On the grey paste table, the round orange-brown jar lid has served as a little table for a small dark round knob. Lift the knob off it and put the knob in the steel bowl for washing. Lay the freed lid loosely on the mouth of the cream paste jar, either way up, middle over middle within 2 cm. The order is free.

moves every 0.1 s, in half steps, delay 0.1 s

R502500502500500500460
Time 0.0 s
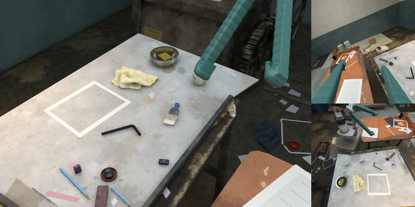C540 R535610401459562434445541573190e692497428

R494504503500500500460
R482512502500500502460
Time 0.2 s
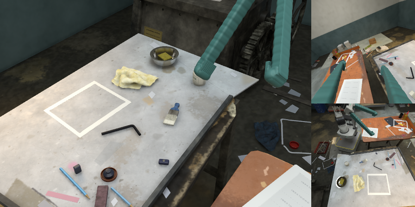C540 R535610401459562434445541573190e692497428

R462526505503498506500
R445536509505496507500
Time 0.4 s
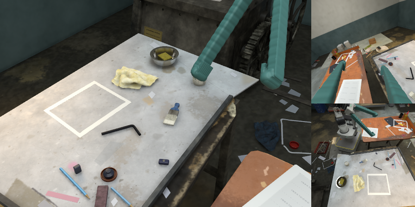C540 R533612401459562434444540573188e690498428

R429544511505498509460
R419552513506498511460
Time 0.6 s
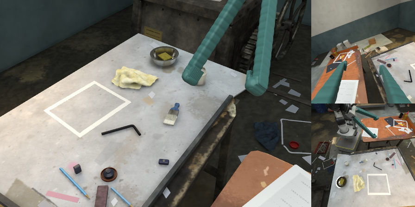C540 R523617402458563434441536572167e680500431

R415556515508498511460
R414558517508498511460
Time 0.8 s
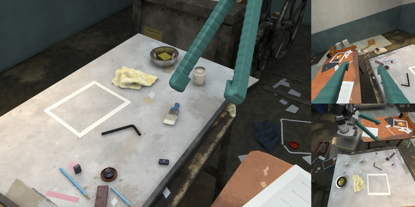C540 R517622403457563435439533572154e676501432

R416556517508498513460
R415560515508498513460
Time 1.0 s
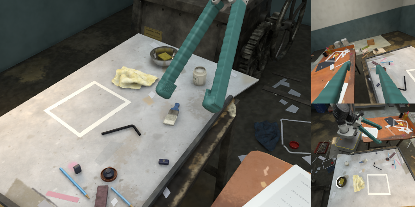C540 R507628405456563436437529572136e667504435

R417562515506498513460
R417562515506498513460
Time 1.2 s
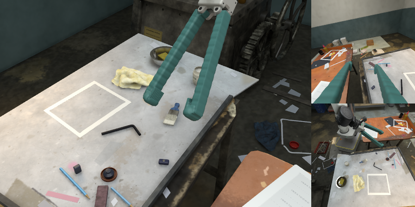C540 R495637407454563437434524571113e653510438

R421564514508498513460
R423568512508498513460
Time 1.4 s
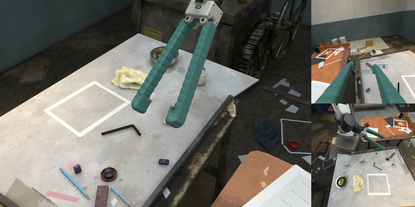C540 R489642408453562437432520571100e649512440

R425570512508498513460
R427574510508500511460
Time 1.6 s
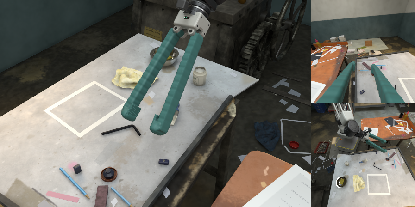C540 R480649409452562438430516570082e640516441

R430574505508500511463
R434578503508498513500
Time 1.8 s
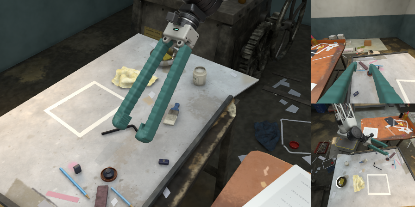C540 R470660410450562440429510570059e628523443

R441576500506498513500
R449572497506498511500
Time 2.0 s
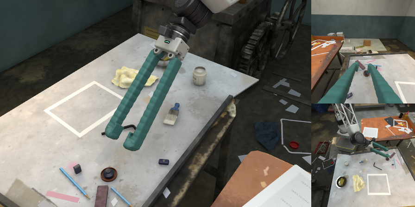C540 R465666410449562440428507569046e624526444

R463558495505500509500
R475542495503500508500
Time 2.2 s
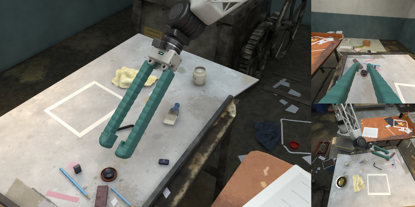C540 R459675409447561441427502568040e615533445

R490522497
R496510501502502502500
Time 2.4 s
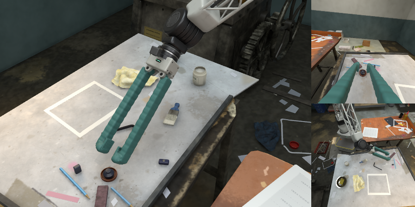C540 R458677409447561441426501568040e614534445

hold
hold
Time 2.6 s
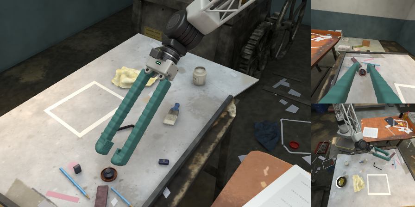C540 R457678409446561442427500568040e613534445

hold
hold
hold
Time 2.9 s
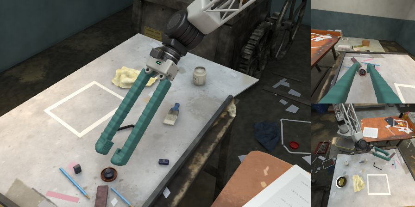C540 R457678409446561442427500568040e614534445

hold
R502498502
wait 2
R502500500
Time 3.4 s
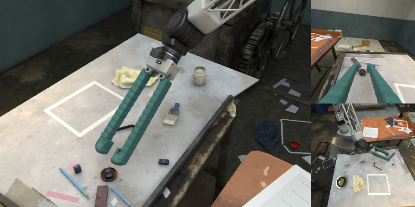C540 R457678409446561442427500568040e614534445

R500504498
R493514493
R486528488
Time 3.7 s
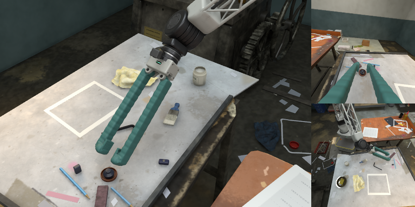C540 R457678409446561442427500568040e613534444

R486538484
R488542485
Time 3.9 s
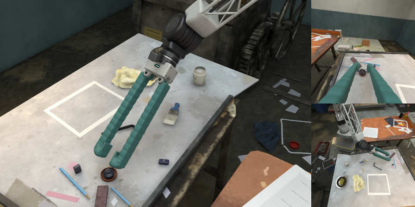C540 R456681407446561442427500568040e611536444

R493536491
R496528497
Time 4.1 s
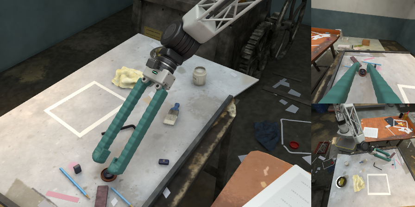C540 R454685406446561442427500568040e608538444

R500512500
hold
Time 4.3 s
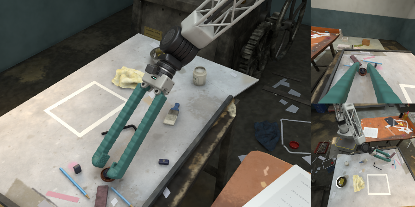C540 R454689405446561442427500568040e606540444

hold
hold
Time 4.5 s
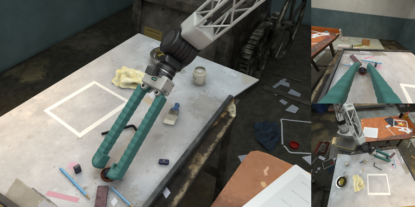C540 R454689405446561442427500568040e606540444

R502498500500500500460
hold
hold
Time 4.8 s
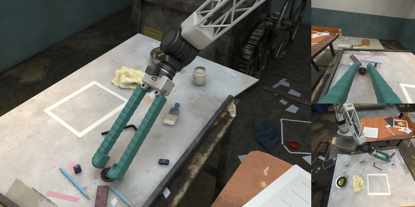C540 R454689405446561442427500568040e606540444

hold
hold
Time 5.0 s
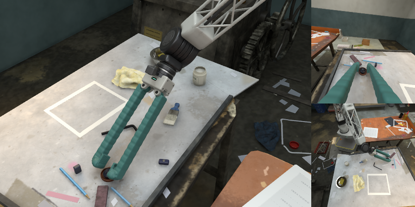C540 R454689405446561442427500568040e606540444

hold
hold
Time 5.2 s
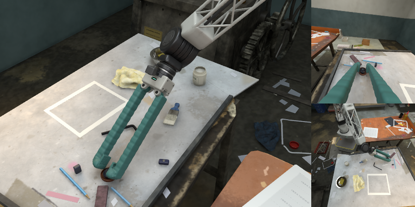C540 R454689405446561442427500568029e606540444

hold
hold
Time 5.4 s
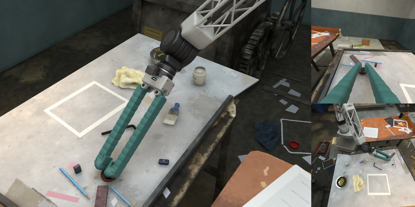C540 R454689405446561442427500568015e606540444

hold
hold
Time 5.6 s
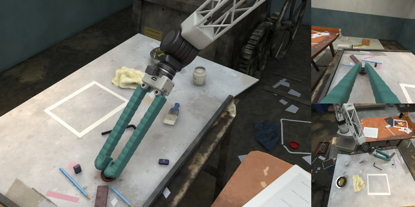C540 R454689405446561442427500568015e606540444

hold
R503482506
R504464514
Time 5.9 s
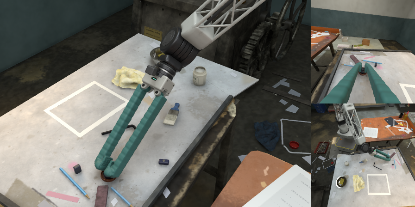C540 R454689405446561442427500568014e606540444

R513444535500502500500
R520440558500506500500
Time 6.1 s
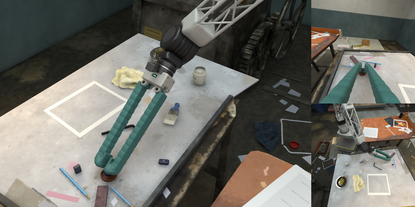C540 R454685406446561442427500568014e608538444

R527442581500508500500
R528452591500510500500
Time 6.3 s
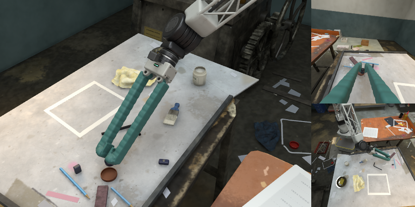C540 R456679412444561443428500570014e613534446

R529462597500514500500
R531466599500516500500
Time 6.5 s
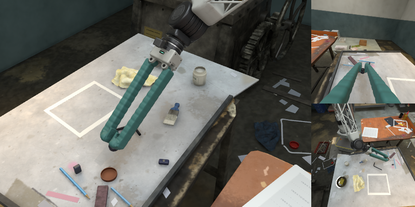C540 R459672425442560446432500573014e621530451

R532474603500516498500
R532478605502516498500
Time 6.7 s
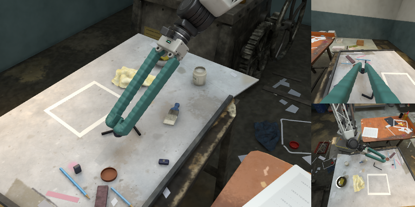C540 R463669435438560449437500577014e626527454

R532482603502518498500
R532482603502520500500
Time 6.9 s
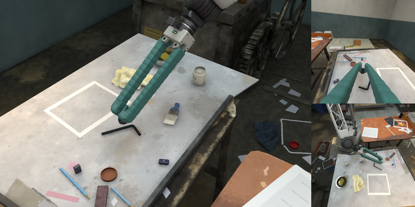C540 R465667444437560452440501580014e628526455

R532486605502520500500
R534490604502522498500
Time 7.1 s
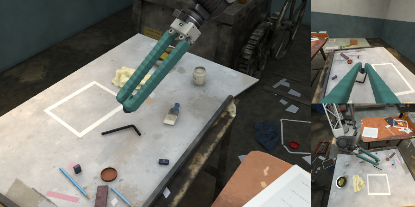C540 R469665458432560457447500585014e635523459

R534490604502522498500
R534490604502522498500
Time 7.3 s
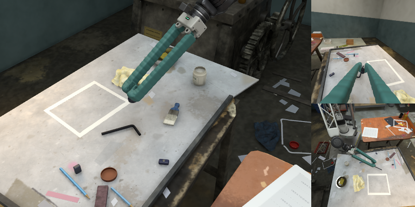C540 R472664466430560461452501588014e637522460

R532494605502522498500
R532494605502522500500
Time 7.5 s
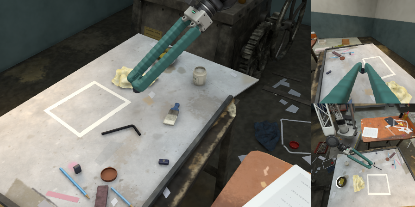C540 R476663478428560467459501591014e641520462

R532494605502522500500
R532498605502522498500
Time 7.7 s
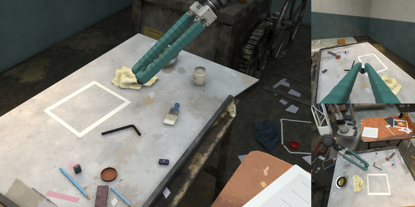C540 R480662492425560474468501595014e646519465

R534500604502522498500
R534500606502520500500
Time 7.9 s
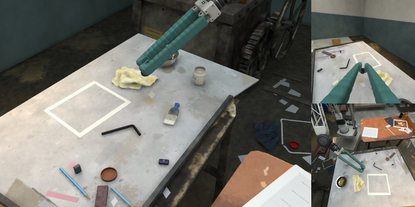C540 R482662500424561478473501596014e648519467

R532502605502520500500
R532504607502520500500
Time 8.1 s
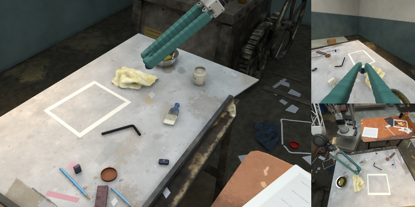C540 R486662512422561484480501598014e650518469

R532506605502520500500
R534506604502518498500
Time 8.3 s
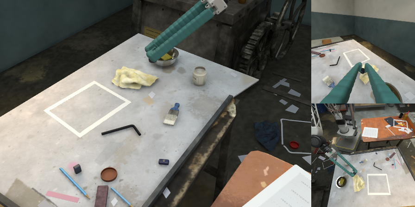C540 R489662523421561489487501599014e652518472

R532510605502516498500
R532512605502514500500
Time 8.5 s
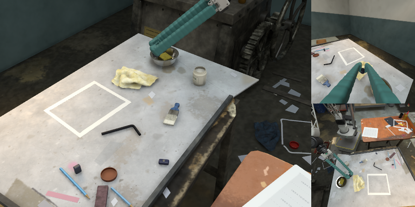C540 R493663534421561494493501600014e653519475

R531518599502512500500
R528518589502510500500
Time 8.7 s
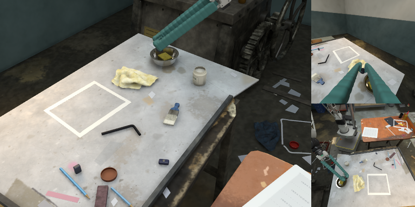C540 R496664545421561497497501600014e654520479

R521520566502508500500
R514518543
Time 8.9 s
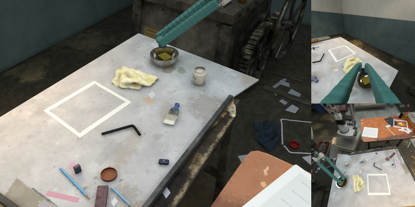C540 R499666555421561500500501600014e654522484

R507510519
hold
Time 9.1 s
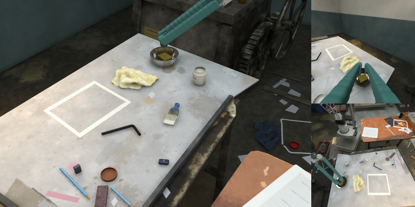C540 R500668560421561501502500600014e654523486

hold
hold
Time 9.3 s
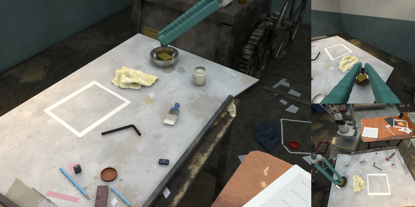C540 R500669561421561502503500600014e654524487

hold
hold
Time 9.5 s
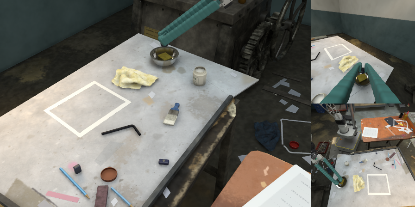C540 R500669561421561502503500600014e654524486

R502502500
hold
hold
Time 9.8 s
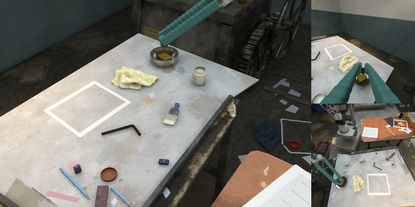C540 R500669561421561502503500600014e654524486

hold
R502512502
R504524503
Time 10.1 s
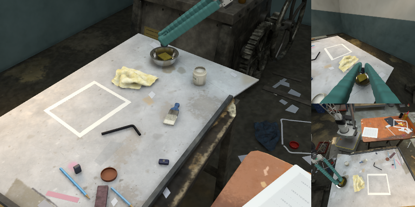C540 R501669561421561502503500600014e654524486

R505540505
R505546505
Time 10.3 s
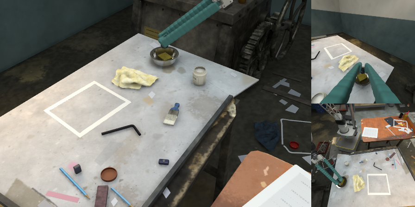C540 R501672561421561502503500600014e653525489

R503544506
R503532504
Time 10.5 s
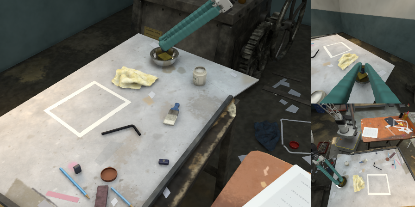C540 R501677561421561502503500600014e652526490

R502526502
R502520502
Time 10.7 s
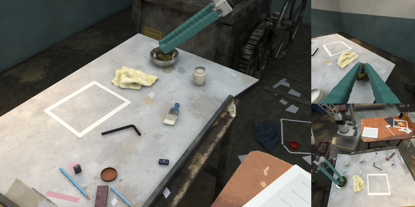C540 R501680562421561502503500600014e650528492

R502510502
hold
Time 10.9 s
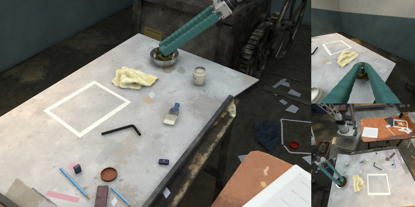C540 R501683562421561502503500600014e649529493

R502500500
hold
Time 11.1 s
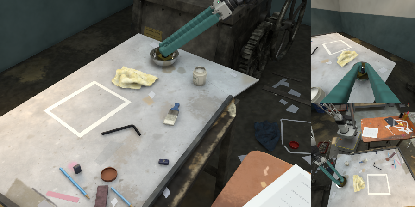C540 R501683562421561502503500600014e649529493

R500500500500500500511
hold
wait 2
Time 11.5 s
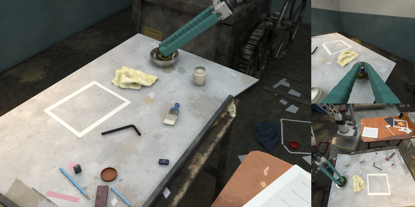C540 R501683562421561502503500600014e649529492

hold
hold
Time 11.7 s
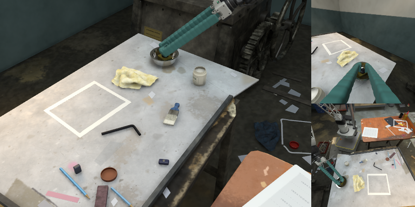C540 R501683562421561502503500600021e649529492

hold
hold
R501484496500500500536
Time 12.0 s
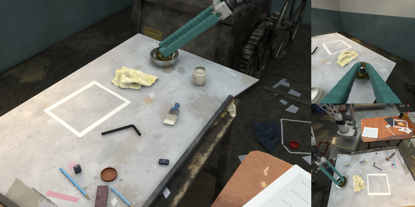C540 R501683562421561502503500600026e649529493

R498466488
R491450463500498500500
